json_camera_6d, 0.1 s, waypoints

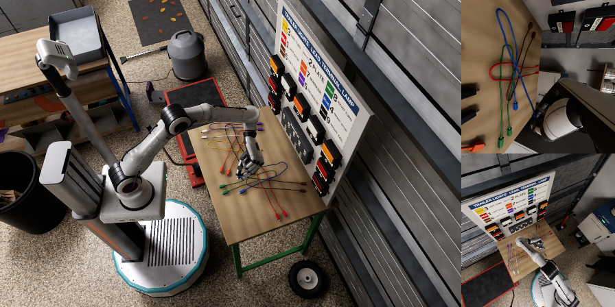R 55 105 1651, -56 78 27, 71 62 -34, 0, tips 18 52 176, 24 79 178, 9 64 90, -14 60 79, -31 59 72. Base. Camera 1564, -5 -53 -85
{"arm": {"position": [0.055, 0.105, 1.651], "rotation": [0.434, -0.005, 0.901, 0.708, 0.620, -0.338], "gripper": 0.000, "thumb": [0.018, 0.052, 0.176], "index": [0.024, 0.079, 0.178], "middle": [0.009, 0.064, 0.090], "ring": [-0.014, 0.060, 0.079], "little": [-0.031, 0.059, 0.072]}, "base": [0.000, 0.000, 0.000]}

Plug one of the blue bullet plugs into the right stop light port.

{"arm": {"position": [0.054, 0.091, 1.629], "rotation": [0.277, -0.110, 0.955, 0.846, 0.499, -0.188], "gripper": 0.000, "thumb": [0.023, 0.073, 0.169], "index": [0.027, 0.060, 0.170], "middle": [0.009, 0.063, 0.090], "ring": [-0.014, 0.060, 0.079], "little": [-0.030, 0.059, 0.072]}, "base": [0.000, 0.001, 0.000]}
